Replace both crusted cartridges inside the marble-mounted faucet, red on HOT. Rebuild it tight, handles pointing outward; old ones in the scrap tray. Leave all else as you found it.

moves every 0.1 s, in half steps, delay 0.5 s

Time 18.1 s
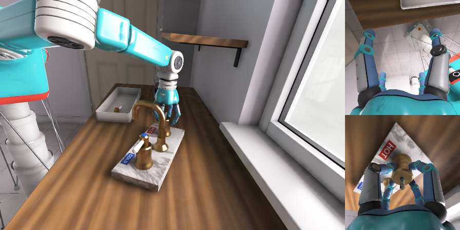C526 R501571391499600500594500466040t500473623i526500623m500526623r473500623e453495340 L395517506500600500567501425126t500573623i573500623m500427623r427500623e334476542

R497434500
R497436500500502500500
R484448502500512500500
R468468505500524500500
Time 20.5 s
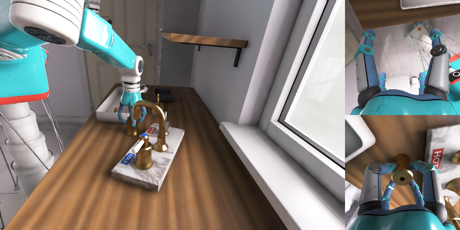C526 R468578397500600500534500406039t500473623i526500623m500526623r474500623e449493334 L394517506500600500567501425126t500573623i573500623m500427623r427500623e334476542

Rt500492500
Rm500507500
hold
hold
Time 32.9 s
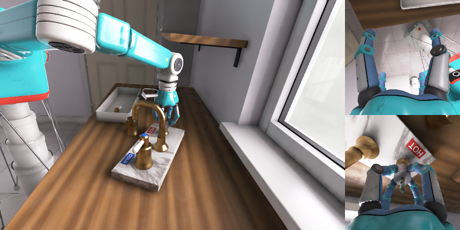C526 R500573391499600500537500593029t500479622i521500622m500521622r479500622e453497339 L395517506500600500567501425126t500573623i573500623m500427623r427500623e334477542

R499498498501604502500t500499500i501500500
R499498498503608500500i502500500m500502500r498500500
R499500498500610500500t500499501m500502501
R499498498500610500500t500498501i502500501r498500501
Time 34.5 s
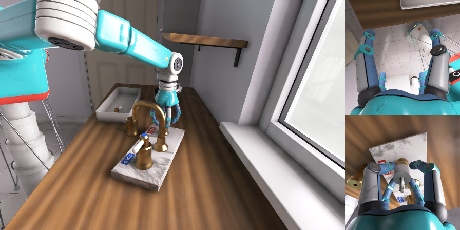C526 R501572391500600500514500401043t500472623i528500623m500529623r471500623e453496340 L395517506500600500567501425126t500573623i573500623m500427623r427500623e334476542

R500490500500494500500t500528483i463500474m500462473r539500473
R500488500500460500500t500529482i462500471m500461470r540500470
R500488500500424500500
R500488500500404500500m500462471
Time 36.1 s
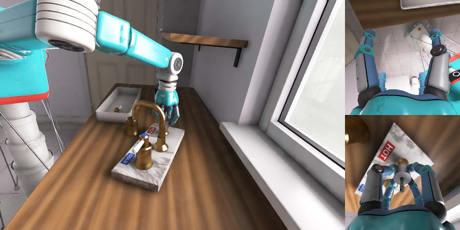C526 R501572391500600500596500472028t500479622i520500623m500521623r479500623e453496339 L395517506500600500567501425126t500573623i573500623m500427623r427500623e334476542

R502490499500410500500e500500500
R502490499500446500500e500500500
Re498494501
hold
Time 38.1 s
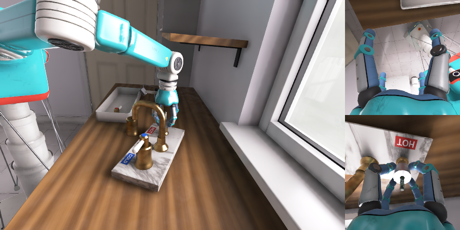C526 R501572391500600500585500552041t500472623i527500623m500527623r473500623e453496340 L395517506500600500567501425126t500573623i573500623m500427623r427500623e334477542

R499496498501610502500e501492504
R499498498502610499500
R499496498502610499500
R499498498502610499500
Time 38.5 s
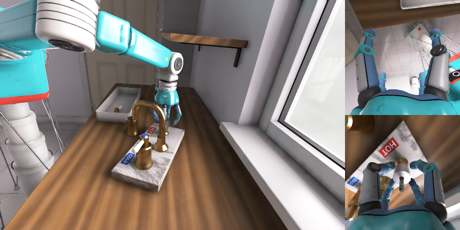C526 R501572391500600500596500472044t500471623i529500623m500529623r472500623e453496340 L395517506500600500567501425126t500573623i573500623m500427623r427500623e334477542

R499498498500608500500t500504500i495500500m500495500r505500500
R497496500500596500500t500512500i488500500m500488500r512500500
R500496500500580500500t500508497i488500496m500488496r512500496
R499498498500548500500t500502500i497500500m500497500r503500500
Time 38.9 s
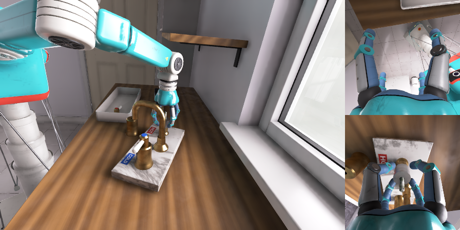C526 R501572391500600500544500410044t500471623i529500623m500529623r471500623e453495340 L395517506500600500567501425126t500573623i573500623m500427623r427500623e334477542

R499498498t500509496i488500495m500487494r514500494
R500492500t500520491i473500486m500473485r528500485
R500490500500494500500t500529482i462500472m500461472r539500471
R500490500502462499500t500529481i462500471m500461471r540500470
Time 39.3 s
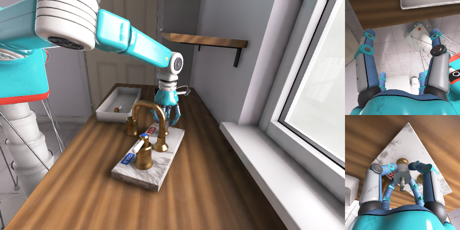C526 R501572391500600500470500405033t500477624i523500624m500523624r477500624e453495340 L395517506500600500567501425126t500573623i573500623m500427623r427500623e334477542

R499488498502426499500t500528482
R499488498499404498500i463500472
R499490498499394498500e501496502
R499490498500390500500e500496500
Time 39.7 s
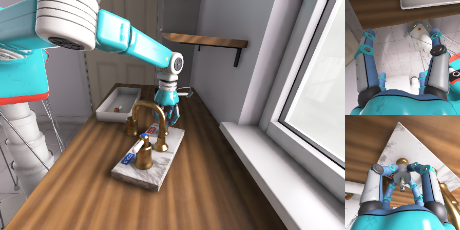C526 R501572391499600500458499409029t500479623i521500623m500521623r478500623e454495340 L395517506500600500567501425126t500573623i573500623m500427623r427500623e334477542

R499490498500388500500e500498500
R499490498500390500500e500500500
R499490498500390500500e500500500
R499490498500390500500e500500500
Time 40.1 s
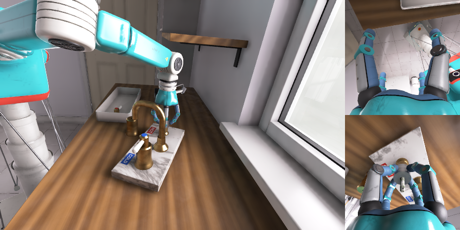C526 R501572391500600500513500401028t500479623i520500623m500521623r479500623e453496340 L395517506500600500567501425126t500573623i573500623m500427623r427500623e334477542

R500490497499390498500e500498500
R500490497499390498500
R500490497500390500500
R500490497500390500500
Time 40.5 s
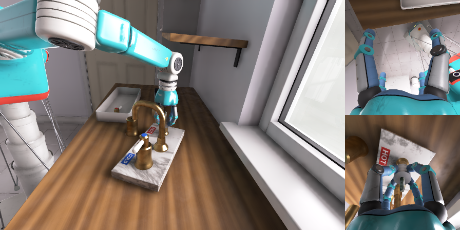C526 R501572391500600500583500444028t500479623i520500623m500521623r479500623e453496340 L395518506500600500567501425126t500573623i573500623m500427623r427500623e334476542

R502490499500390500500
R502490499499396498500
R502490499499412498500
R502490499500448500500
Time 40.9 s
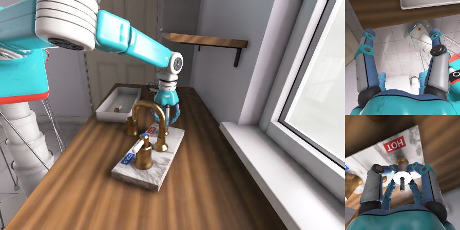C526 R501572391500600500597500524028t500479623i521500623m500521623r479500623e453496340 L395517506500600500567501425126t500573623i573500623m500427623r427500623e334476542

R502490499500482500500
hold
hold
R502494499t500515493i478500489m500478489r522500489
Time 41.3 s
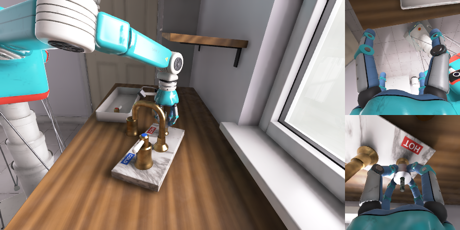C526 R500572391500600500551500586028t500479623i521500623m500521623r479500623e453497339 L395517506500600500567501425126t500573623i573500623m500427623r427500623e334476542

R502496499500504497500t500501500i499500500m500499500r501500500
R502496499500512497500t500499500i501500500m500501500r499500500
R500498497500522500500t500498500i502500500m500502500r498500500
R499498498500546500500t500497499i502500499m500503499r497500499
R497498500500572500500t500495499i504500499m500505499r494500499e501492504
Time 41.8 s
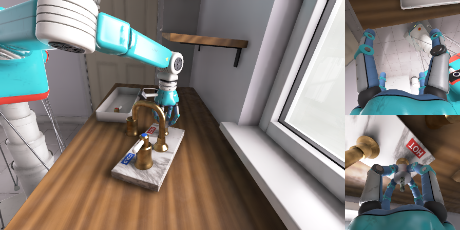C526 R500572391499600500537500593028t500479623i521500623m500521623r479500623e453497339 L395517506500600500567501425126t500573623i573500623m500427623r427500623e334476542

R497500500500592500500t500495500i505500499m500505500r495500500
R499498498501604502500t500497500i504500500
R499500498501608502500i502500500
R499498498502608499500
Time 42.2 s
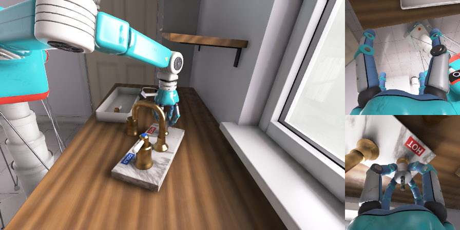C526 R501572391500600500549500587034t500476623i525500624m500523623r477500623e453497339 L395517506500600500567501425126t500573623i573500623m500427623r427500623e334476542

R497498500502610499500r499500500
R497496500500610500500
R499496498500610500500
R499498498500610500500
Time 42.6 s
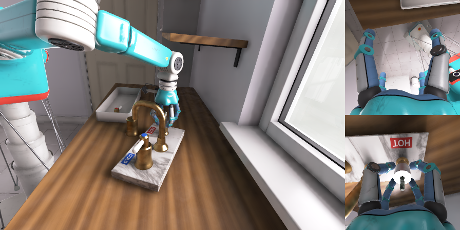C526 R501572391500600500594500534043t500471623i529500623m500528623r472500623e453496340 L395517506500600500567501425126t500573623i573500623m500427623r427500623e334476542

R499498498502610499500e500492503
R499498498502610499500
R500496500502610499500
R499496498500608500500t500503500i497500500m500496500r504500500
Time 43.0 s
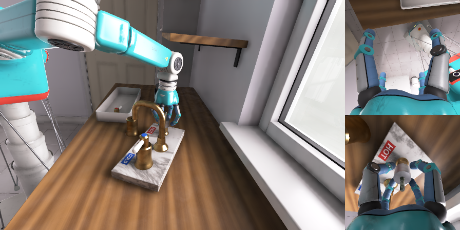C526 R501572391500600500588500453044t500471623i529500623m500528623r471500623e453496340 L395517506500600500567501425126t500573623i573500623m500427623r427500623e334476542

R499498498500598500500t500511500i489500500m500488500r512500500
R498498501500580500500m500489500
R498496501502546499500t500502500i496500499m500495499r505500499
R499496498502516499500t500509495i487500493m500484491r516500491
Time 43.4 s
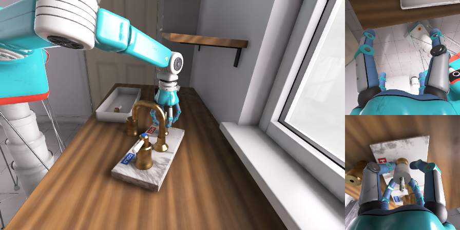C526 R501572391500600500524500403044t500471623i529500623m500528623r471500623e453495340 L394517506500600500567501425126t500573623i573500623m500427623r427500623e334477542

R499494498t500516491i476500486m500474484r526500484
R500490500500494500500t500521488i472500483m500470481r530500481
R500488500500462500500t500522486i470500480m500468478r532500478
R500488500500426500500t500524485i467500477m500465475r535500475
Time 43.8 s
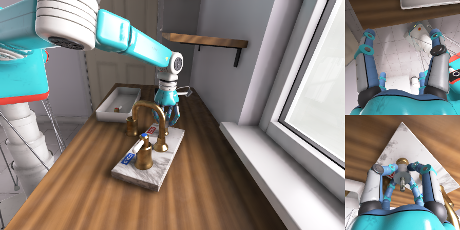C526 R501572391500600500459500409032t500478624i523500624m500523624r477500624e453495340 L394517506500600500567501425126t500573623i573500623m500427623r427500623e334477542

R500488500500404500500t500525484i466500476m500464473r536500473
R500488500499394498500e500496500
R499488498499390498500e500494500
R499488498500390500500e499498498
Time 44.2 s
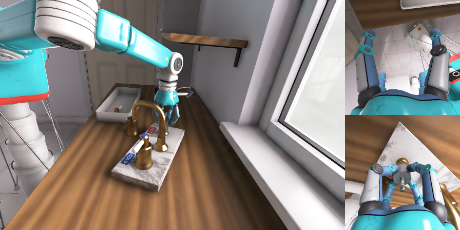C526 R501572391500600500462500408029t500479622i521500622m500521622r478500623e453495340 L395517506500600500567501425126t500573623i573500623m500427623r427500623e334477542

R499488498500390500500e499500498
R499488498500390500500e499500498
R499488498500390500500e498498497
R499488498500390500500e500498500
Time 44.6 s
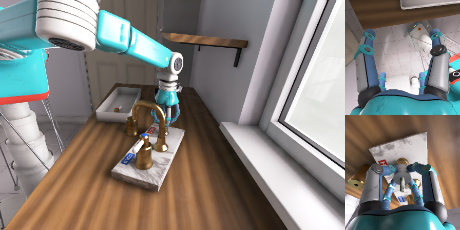C526 R501572391500600499534499406028t500479622i521500622m500521622r479500622e453496340 L395517506500600500567501425126t500573623i573500623m500427623r427500623e334476542

R499488498500390500500e500498500
R499488498500390500500e500498500
R499488498500390500500
R500488497499390498500
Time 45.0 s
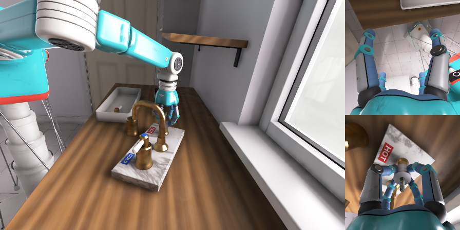C526 R501572391500600500593500462028t500479622i521500622m500521622r479500622e453496340 L395517506500600500567501425126t500573623i573500623m500427623r427500623e334476542

R500488497499398498500
R500488497500412500500
R500488497500446500500
hold
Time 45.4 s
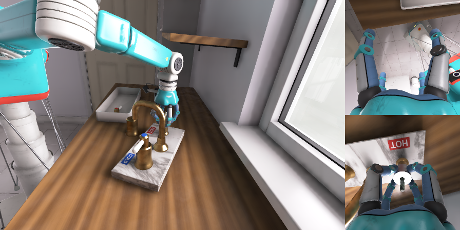C526 R501572391499600500590500543028t500479622i521500622m500521622r479500622e453496340 L395517506500600500567501425126t500573623i573500623m500427623r427500623e334476542

hold
hold
R500492497t500513493i481500490m500479489r521500489
R500494497499504498500t500499500i499500500m500499500r501500500
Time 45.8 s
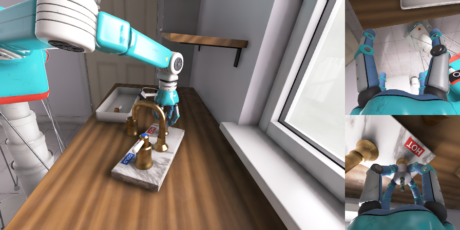C526 R501572391499600500540500591028t500479622i521500622m500521622r479500622e453496339 L395517506500600500567501425126t500573623i573500623m500427623r427500623e334476542

R500494497499512498500t500499500i501500500m500501500r499500500
R499496498500522500500t500498500i502500500m500502500r497500500
R499498498500546500500t500497500i502500500m500503500r497500500
R499498498500572500500r497500500
R497498500500590500500
R497498500500602500500t500501500i501500500e500494503
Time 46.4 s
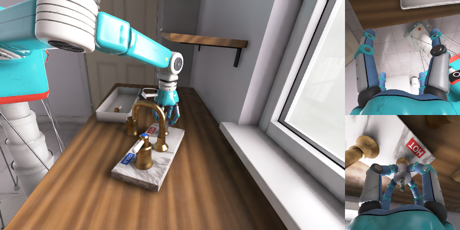C526 R501572391500600500539500592032t500477622i523500622m500522623r478500623e453496339 L395517506500600500567501425126t500573623i573500623m500427623r427500623e334476542

R499498498502610499500t500500499m500502500r498500500
R499498498502610499500t500499500i502500500m500503500r498500500
R499498498501610502500t500498501r498500500
R497498500501610502500t500498501i502500500r498500500
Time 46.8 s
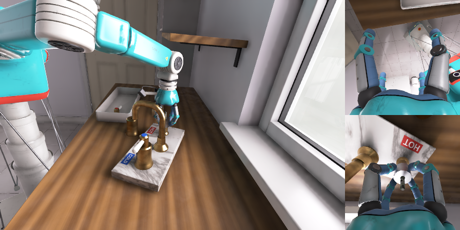C526 R501572391500600500567500574037t500474622i525500623m500524623r475500623e453497339 L395517506500600500567501425126t500573623i573500623m500427623r427500623e334476542

R497498500500610500500
R499498498502610499500m500501500
R499498498502610499500t500499500e500490503
R499496498500610500500
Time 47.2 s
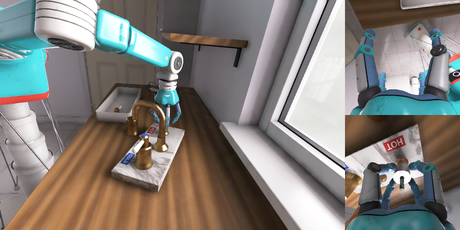C526 R501572391500600500600500493040t500474622i527500623m500527623r473500623e453496340 L394517506500600500567501425126t500573623i573500623m500427623r427500623e334476542

R500496500500610500500
R499498498500608500500t500504500i497500500m500496500r504500500
R499498498500598500500t500511500i489500500m500488500r511500500
R499498498502580499500t500511500r511500500
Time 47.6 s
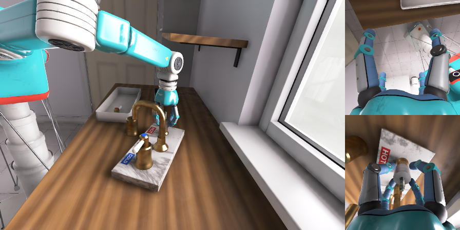C526 R501572391500600500570500428043t500472623i528500623m500528623r472500623e453496339 L395517506500600500567501425126t500573623i573500623m500427623r427500623e334476542

R497496500502546499500t500506498i490500497m500490497r510500497
R499496498500516500500t500514491i479500488m500477486r523500487
R499494498t500519488i473500483m500472481r528500482
R500488500500494500500t500520489i473500483m500471482r529500482
